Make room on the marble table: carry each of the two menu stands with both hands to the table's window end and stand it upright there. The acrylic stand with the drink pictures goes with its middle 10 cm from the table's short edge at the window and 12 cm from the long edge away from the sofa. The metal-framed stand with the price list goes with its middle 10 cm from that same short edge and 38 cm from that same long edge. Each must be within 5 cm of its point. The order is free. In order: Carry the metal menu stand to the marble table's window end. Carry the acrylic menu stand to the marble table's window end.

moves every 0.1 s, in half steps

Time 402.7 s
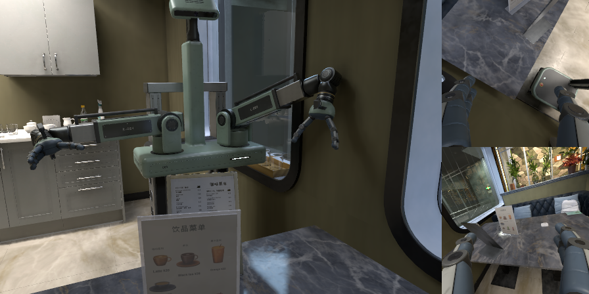C512 R369554485564510424424520438126t500425646i512574647m488574647e352546543 L582551514471590469423497563126t500575645i512426647m488426647e584505550

R502498499t500501500i500499500m500499500 Lt500499500i500501500m500501500
R510498498500498504500t500512500i500488500m500488500 L494500496499502498500t500488500i500512500m500512500
R524498495501494508500 L481500490499504496500
R539500491501488514500t500511499i500489499m500489499 L467502481498508494500t500489500i500511500m500511500
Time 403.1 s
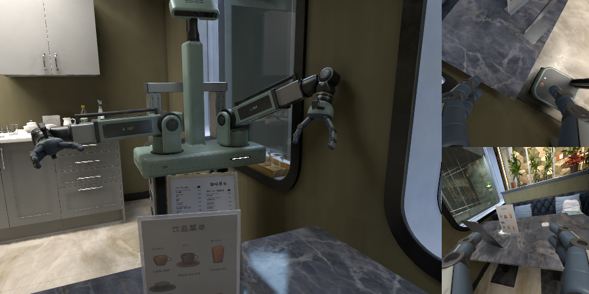C512 R372554485566513426425518437110t500436646i512563647m488563647e353545542 L580551514471591469424498564111t500565646i512437647m488437647e582505550

R555500487501482519500t500507499i500490499m500490499 L454504475497512493500t500492499i500511499m500511499
R569502484501478523500t500506500i500489500m500489500 L440504468496516489500t500494500i500511500m500511500
R581500481500476528500t500506500i500488500m500488500 L430504465495518487500t500494500i500511500m500511500
R587500481501474530500t500506500i500488500m500488500 L425506461495518487500t500494500i500512500m500512500
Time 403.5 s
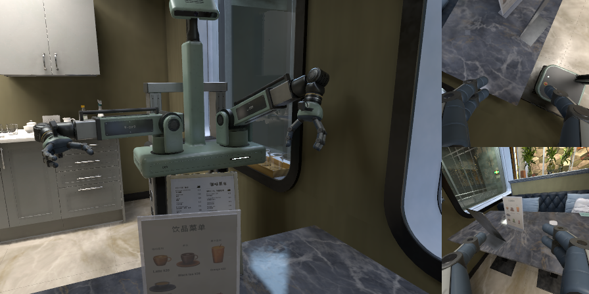C512 R382554482572522434431509428093t500442646i512552647m488552647e360541536 L571552509474592469429504570093t500558646i512447647m488447647e572505546

R591500480500472532500t500507500i500488500m500488500 L422506460495518487500t500493500i500512500m500512500
R592502481500472532500t500508500i500488500m500488500 L422508460494520485500t500492500i500512500m500512500
R592502481500472532500t500509500i500488500m500488500 L421506462494520485500t500492500i500512500m500512500
R590502482501472530500t500509500i500494500m500494500 L421506462494520485500t500491500i500510500m500510500
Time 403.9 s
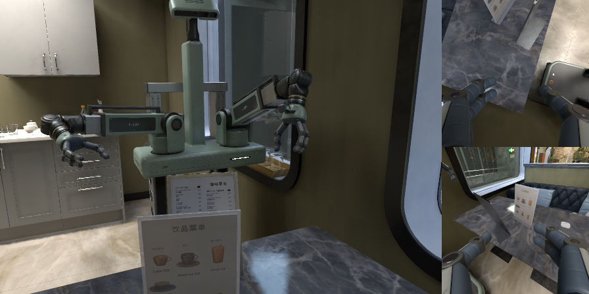C512 R400556479576539448445495416068t500452646i512537647m488537647e371535528 L555554501480593469440513579069t500548646i512462647m488462647e558506541

R590502482501472530500t500509500i500495500m500495500 L421506462495520487500t500491500i500505500m500505500
R590502482499472530500t500509500i500496500m500496500 L423508462493520488500t500491500i500504500m500504500
R592502483499472530500t500511500 L423508462493520488500t500489500
R592502483499472530500t500509499i500492499m500492499 L421506462492518486500t500496499i500505499m500505499
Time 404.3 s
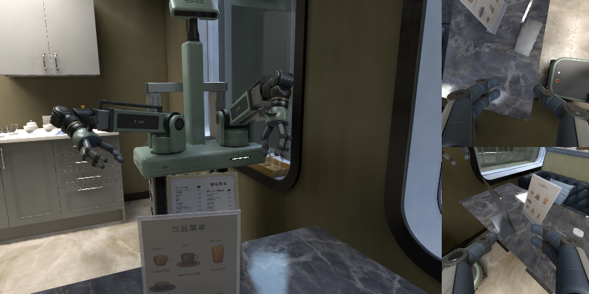C512 R417557476575553462463486408053t500463646i512533647m488533647e384529520 L540555494484593468452521585053t500537646i512467647m488467647e545507536

R591502486499472530500t500505500i500499500m500499500 L419506463494518485500t500485497i500514497m500514497
R589502487497472531500t500510498i500492499m500492499 L419506463492520486500t500495499i500504499m500504499
R589502487497472531500t500501500i500502500m500502500 L419506463492520486500t500484497i500509498m500509498
R591502486497472531500t500499500 L420506465492520486500t500504502i500493502m500493502
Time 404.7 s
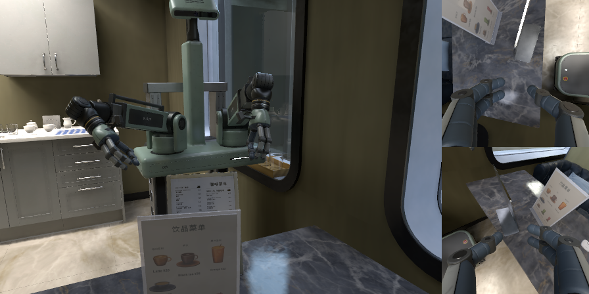C512 R433558473569567474483480404042t500470645i512529646m488529646e399523512 L526556487489593465465529589033t500526644i512476645m488476645e531508532

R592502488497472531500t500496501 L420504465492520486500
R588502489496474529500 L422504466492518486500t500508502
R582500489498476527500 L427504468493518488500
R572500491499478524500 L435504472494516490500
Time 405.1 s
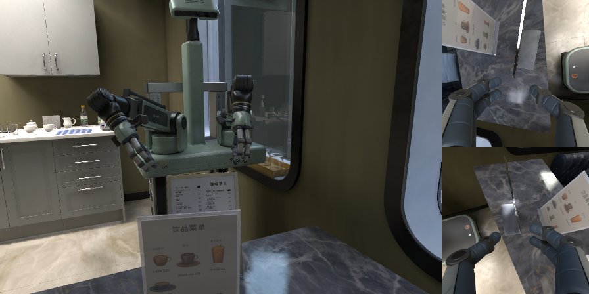C512 R448559472559579483502477403048t500467645i512531646m488531646e416518506 L512558481493592463478535591047t500533646i512469647m488469647e518509528

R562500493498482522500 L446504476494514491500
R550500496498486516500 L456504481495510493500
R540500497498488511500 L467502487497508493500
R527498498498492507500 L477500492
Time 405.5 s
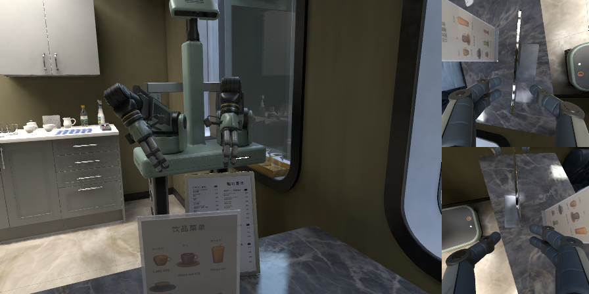C512 R456559471553584487513477403048t500467645i512531646m488531646e427515502 L505558478495592461485538591047t500533646i512469647m488469647e510510526

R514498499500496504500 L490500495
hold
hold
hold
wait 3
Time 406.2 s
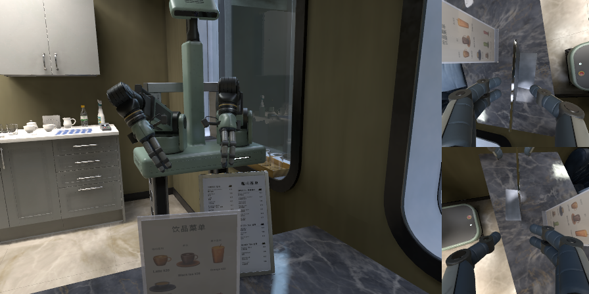C512 R457559471552585488515477404048t500467645i512531646m488531646e429515502 L503558477495592461486538591047t500533646i512469647m488469647e508510525

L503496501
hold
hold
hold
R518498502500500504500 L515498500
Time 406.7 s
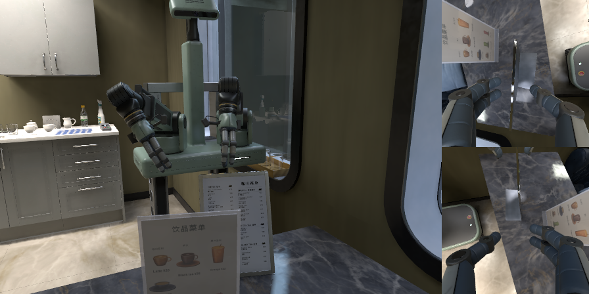C512 R457559471552585488515477404048t500467645i512531646m488531646e429515502 L503558478495592461486538591047t500533646i512469647m488469647e508510525

R536498503498502507500 L533498502
R560496505498504511500 L553498503
R573494506499504513500 L566498504499500498500
R582494507498504516500 L573498506
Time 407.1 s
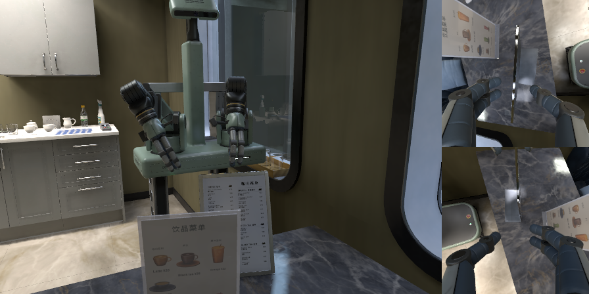C512 R464559471547587487515477404048t500467645i512531646m488531646e438513503 L509558478495592461486538591047t500533646i512469647m488469647e515510526

R585494508498504516500 L575496505
R578494508497504514500 L571496505499498498500
R568494508498504511500 L560498505
R553496505497504508500 L547498505
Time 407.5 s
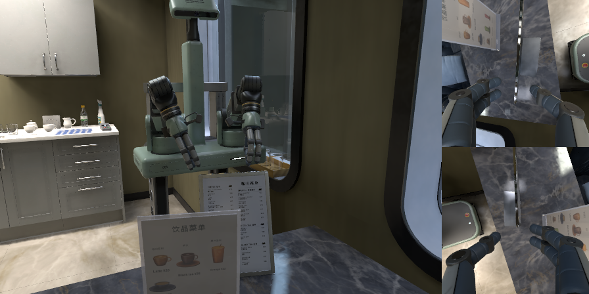C512 R479558472537591484514478404048t500467645i512531646m488531646e453511505 L524558479496592460486539591047t500533646i512469647m488469647e524510527

R540496504498502505500 L536498503
R525498503 L522498502
R511498502
hold
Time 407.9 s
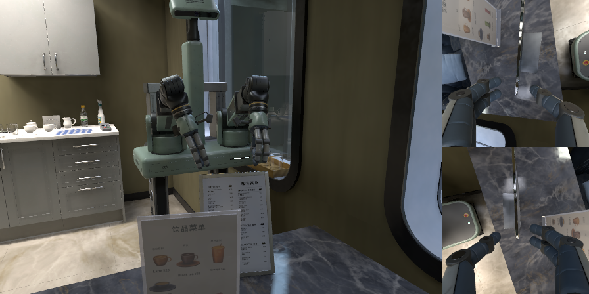C512 R485558473535592483514477404048t500467646i512531646m488531646e458510506 L528558479496592460486539591047t500533646i512469647m488469647e528510527

hold
R504510499501500502500 L500510496t500499500i500501500m500501500
R511522496500502504500t500508499i500495500m500495500 L499524492t500493499i500505499m500505499
R518538491500502504500t500505500i500496500m500496500 L499540487t500495500i500505500m500505500
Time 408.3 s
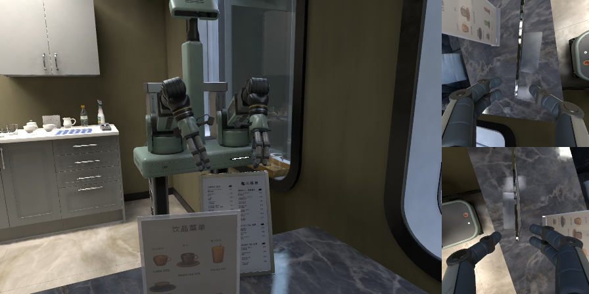C512 R486560472534593483514477404043t500470645i512530646m488530646e459511506 L528560478497592460486539591042t500530645i512471647m488471647e528511526

R522548489500502504500t500505500i500496500m500496500 L500550485t500495500i500505500m500505500
R522548489t500504500i500496500m500496500 L500552485t500495500i500505500m500505500
R519544488t500505500i500496500m500496500 L499546486t500494499i500504499m500504499
R513534490i500496500m500496500 L498536490t500484495i500512497m500512497
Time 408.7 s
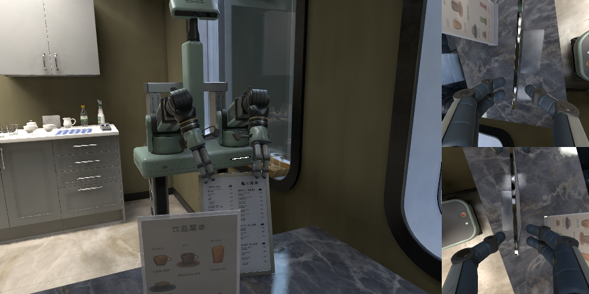C512 R489569470532593483513477404033t500475645i512525646m488525646e463518504 L528569475497592460486539591030t500524645i512476646m488476646e527518524

R510524494t500504500i500496500m500496500 L499524492t500495500i500505500m500505500
R506514498t500504500i500496500m500496500 L500514496t500498501
R502504499t500504500i500496500m500496500 Lt500501503i500501502m500501502
Rt500504500i500496500m500496500 Lt500498501i500503501m500503501
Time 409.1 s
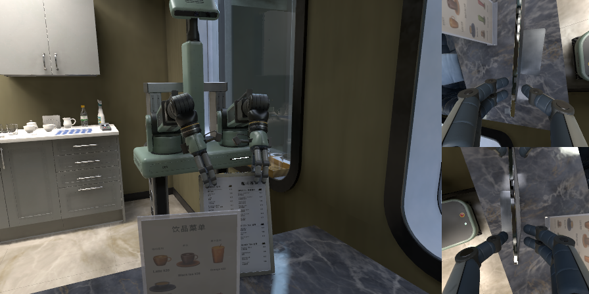C512 R490572469532593483513477404024t500480645i512521646m488521646e464521503 L528572475497592460486539591020t500518645i512481647m488481647e527521523

Rt500504500i500496500m500496500 Lt500496500i500505500m500505500
Rt500504500i500496500m500496500 Lt500495500i500506500m500506500
Rt500504500i500496500m500496500 Lt500495500i500506500m500506500
Rt500504500i500496500m500496500 Lt500495500i500505500m500505500
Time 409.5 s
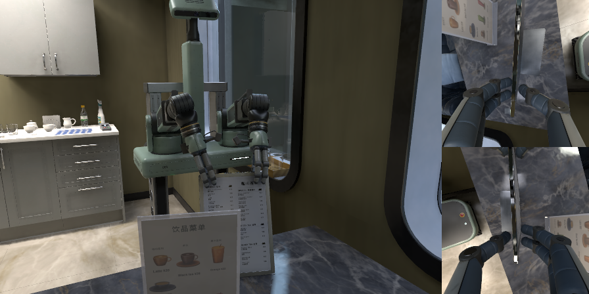C512 R490572469532593483513477404015t500484645i512516646m488516646e464520503 L528572475497592460486539591008t500513645i512487647m488487647e527521523

Rt500504500i500496500m500496500 Lt500495500i500506500m500506500
Rt500504500i500502500m500502500 Lt500495500i500506500m500506500
Rt500504500 Lt500498500i500505500m500505500
Rt500504500 Lt500495498i500504498m500504498
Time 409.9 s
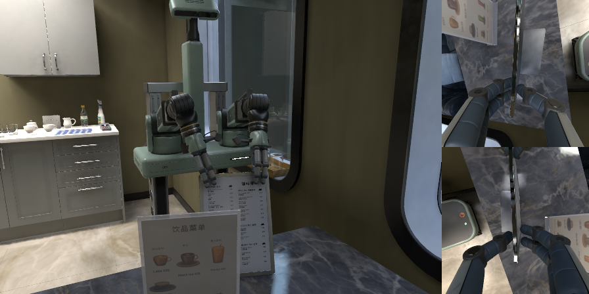C512 R490572469532593483513477404011t500489645i512517646m488517646e464520503 L528572475497592460486539591001t500510646i512492647m488492647e527521523

Rt500504500 Lt500482490i500513493m500513493
Rt500504500 Lt500472481i500522487m500522487
Rt500502499i500499500m500499500 Lt500469479i500524486m500524486
Rt500510495i500492498m500492498
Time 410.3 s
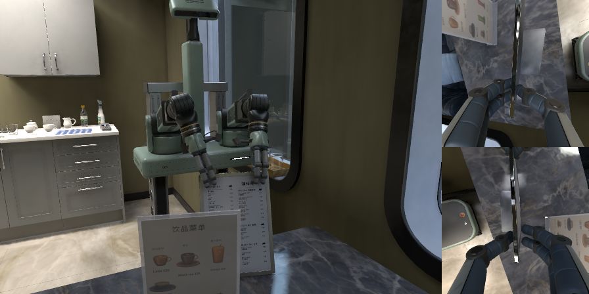C512 R490572469532593483513477404009t500492645i512517646m488517646e464520503 L528572474497592460486539591000t500507644i512493646m488493646e527521523

Rt500520488i500484494m500484494
Rt500529480i500476489m500476489
Rt500525482 L501496502i500524486
Rt500525482i500480490m500478489 L499496503500502500500
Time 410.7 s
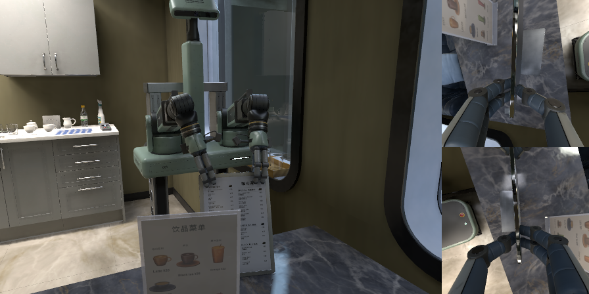C512 R490572469532593483513477404000t500497642i512511644m488512645e464521503 L528572474497592460486539591000t500507644i512493646m488493646e527521523

Rt500525483m500478490
hold
Ri500480491
hold
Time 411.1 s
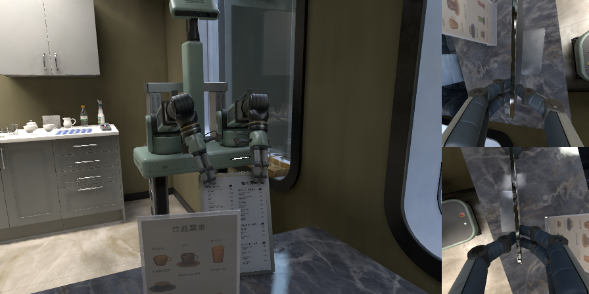C512 R490572469532593482513477404000t500497642i512511644m488512645e464521503 L528572475496592460487539591000t500507644i512493646m488494646e527521523

hold
R502486499491500499500 L501484502491500499500
R504472500482500498500 L503470501482498498500
R511460500473498498500 L509460501473498496500
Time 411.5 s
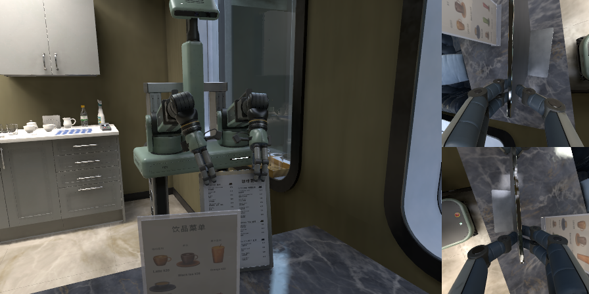C512 R491569469533591476513471405000t500497642i512512645m488511645e464520506 L528569474497589454486545588000t500507644i512493646m488493646e527521526

R516458498471496496500 L515458500470498495500
R521462494470496495500i500478489m500479489 L521464498470498495500
R522470491473496496500 L522470496473496496500t500473482i500527484m500525485
R515482494
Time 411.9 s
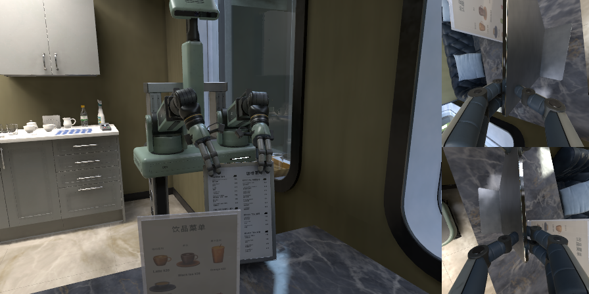C512 R494563467536585462514455412000t500498642i512513646m488511645e464518513 L532564473501580440486560579000t500506643i512492647m488493646e528520534

R507490497491498499500 L506490500491498499500
hold
hold
Rt500523485i500477488
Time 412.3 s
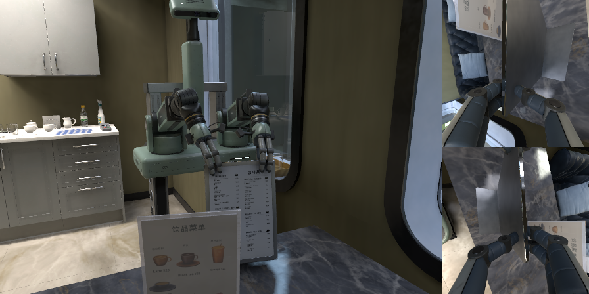C512 R495563467536584460515453413000t500498642i512513646m488511645e465518514 L532563473501579438486561578000t500506643i512492647m488493646e528521535

hold
Lt500474483i500528483
hold
L498498501
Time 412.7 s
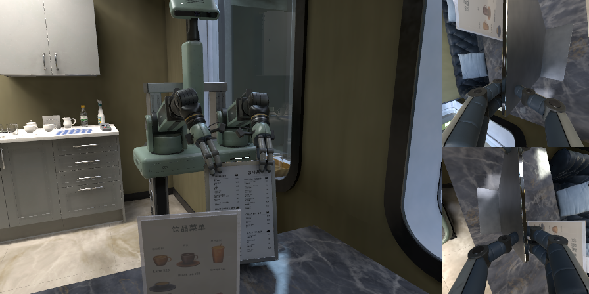C512 R495563467536584460515453413000t500498642i512513646m488511645e465518514 L532563473501579438486561578000t500506643i512492647m488493646e528521535

hold
hold
hold
R509494486497496499500 L506492489497496499500
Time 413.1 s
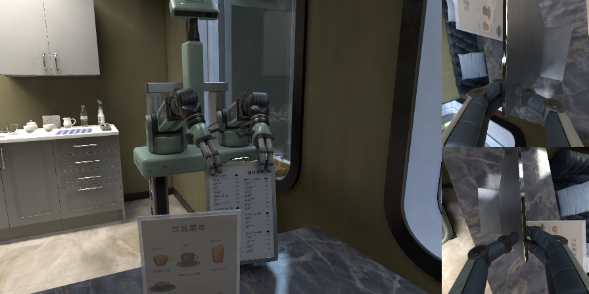C512 R495563467536584460515453413000t500498642i512513646m488511645e465518514 L532563473501579438486561578000t500506643i512492647m488493646e528521535

R518490465497492499500 L514490475497492499500
R529490442497486497500i500476487 L524490456497486497500
R537492423493482494500 L530492445497484497500t500474485m500526485
R545494407489478494500 L535492435496480495500
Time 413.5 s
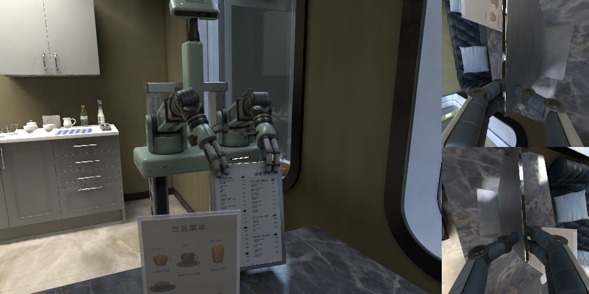C512 R500562456541583461521450416000t500498642i512513646m488511645e467518504 L537562465507578438480562576000t500506643i512492647m488493646e529520529

R552496396486476492500 L540494426494476496500
R558498391484476491500 L544496420492474497500
R562498390481476490500 L548498419492472497500
R565498391479476491500t500522486m500479488 L550496420492474497500
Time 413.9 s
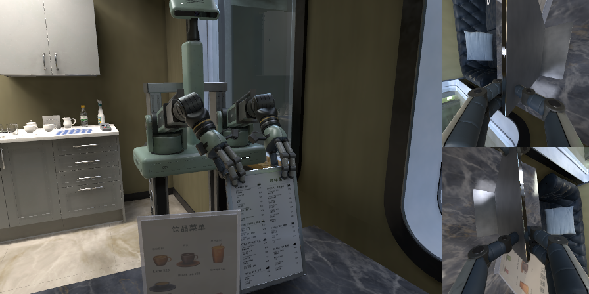C512 R510562436551577461530442425000t500498642i512513646m488511645e471519486 L545562451519576437469565569000t500506644i512492647m488493646e530521516

R568498394479476491500 L551496422492474497500
R573498396481476490500 L556496424493474498500
R579496400481478490500 L563496426494476500500
R586496408482480488500 L572496431499478503500
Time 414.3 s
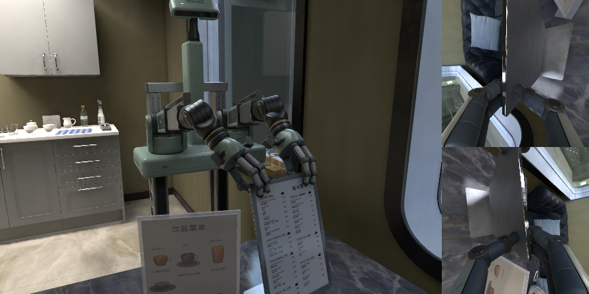C512 R524562417560570461537432436000t500498642i512513646m488511645e478523467 L556562437529574439459567562000t500507644i512492647m488493646e534521501

R595496420484484487500 L581494438501480504500
R606496435486488486500t500521487i500475486m500478488 L594494450506482504500
R613498454486492486500 L605494466509486507500
R620496483488498485500 L615494487512494508500
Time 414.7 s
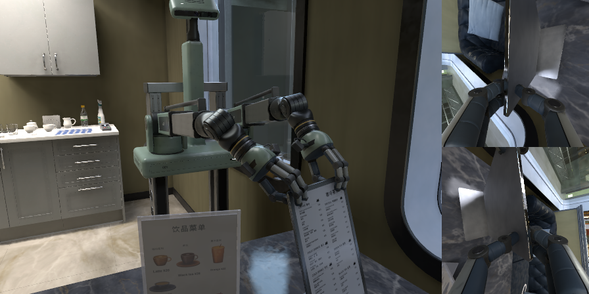C512 R543563405568562460536425444000t500498642i512513646m488512645e490526454 L573563428532578446451562561000t500507644i512492647m488493646e545519487

R620496511487506484500 L621492508512500508500
R613496546487514484500 L621492534512508508500
R602496574485520484500 L614492554512514508500
R588496594486524486500 L604494569512518508500
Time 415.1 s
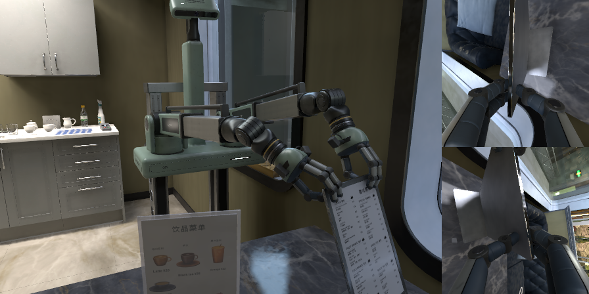C512 R563563413569553450524419447000t500498642i512513646m488512646e506531462 L594563434525583451451555568000t500507644i512493646m488494646e567516487

R578498605489528487500 L593498578511520506500
R565504606489528489500 L580502578509522505500
R555510601489526489500t500520488i500474485m500476486 L569508576509522505500
R542514591490522491500 L554514567508520503500
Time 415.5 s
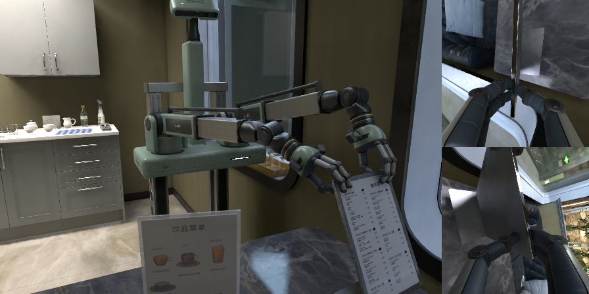C512 R573564429562547438512415448000t500498642i512513646m488513646e519536486 L607564446516587453457549576000t500508645i512493646m488494646e585515497

R533516579493518492500 L543518556505516502500
R525520563493514494500 L533520545505514502500
R520520550495512493500 L525520537505512502500
R515522537496510495500 L518524529
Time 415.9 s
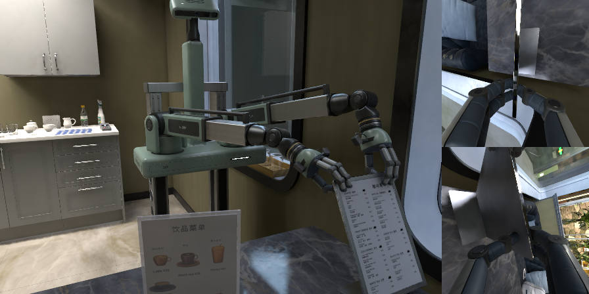C512 R579569441557543430505413450000t500498642i512513646m488513646e526542501 L614568455510589455465546582000t500508645i512494646m488494646e594518503

R509524529497508497500 L512524521503506501500
R503520518t500519489 L506522515t500472482m500524485
R500514511 L503514507
R497506503497502497500 L500506504
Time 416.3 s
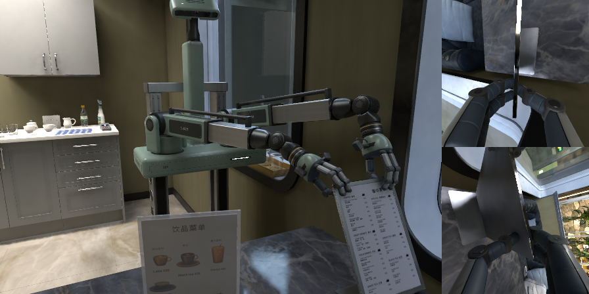C512 R580573445555543429503413450000t500498642i512513646m488513646e528545505 L616572457508589455466545583000t500508645i512494646m488494646e596521506

R498502501
R500500500496502495500
hold
hold
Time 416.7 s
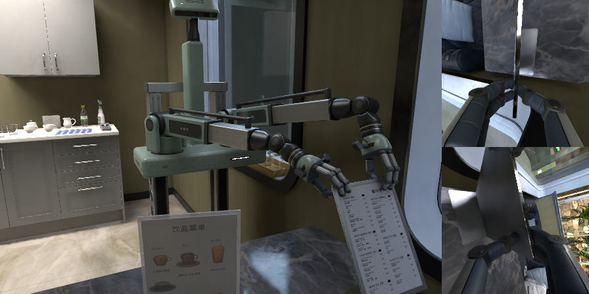C512 R580574445555542428502413451000t500498642i512513646m488513646e528547506 L616573458509589455466545583000t500508645i512494646m488494646e596522506

R499496498t500518490i500474484m500475485
R499496498499500498500
R500496494503500501500 L500500496499500498500
R502494489505500502500 L503498492497500499500
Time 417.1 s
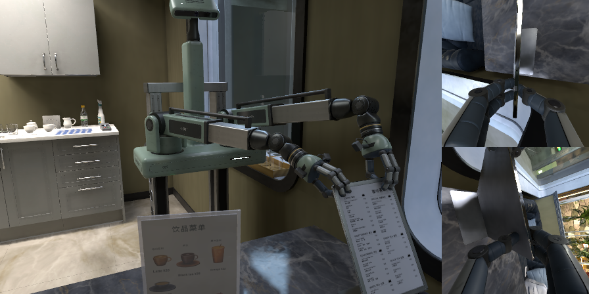C512 R580573444555543429503414450000t500498642i512513646m488513646e528546505 L616573457509589454466546582000t500508645i512494646m488494646e596522506

R506494483510502503500 L505498485495500498500
R509494479513502506500 L508498482495500498500
R508494477516500507500 L510498481495500498500
R510494477517500506500t500517491m500474485 L510500481495500498500
